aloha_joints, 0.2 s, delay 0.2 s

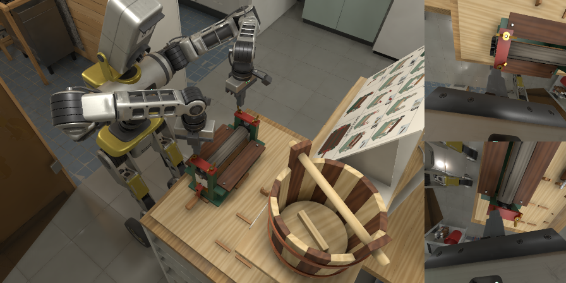R joints 143 14 -124 95 -38 76 117, 393 -42 1140, 0 0 -100, 85 52 0, 0. L joints 124 52 -97 110 -63 101 -122, 373 208 1140, 0 0 -100, -3 -100 0, 0. Torso joints 420. Base. Camera 819 -457 1932, -41 47 -79, 77 64 -2
[2.169, 0.900, -1.695, 1.928, -1.102, 1.759, -2.124, 0.00, 2.503, 0.243, -2.158, 1.663, -0.671, 1.328, 2.038, 0.00, 0.420, 0.000, 0.000, 0.000]

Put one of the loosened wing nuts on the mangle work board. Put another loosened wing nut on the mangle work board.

[2.155, 0.858, -1.684, 1.900, -1.100, 1.759, -2.163, 0.31, 2.524, 0.275, -2.166, 1.699, -0.671, 1.326, 2.055, 0.31, 0.420, 0.000, 0.000, 0.000]
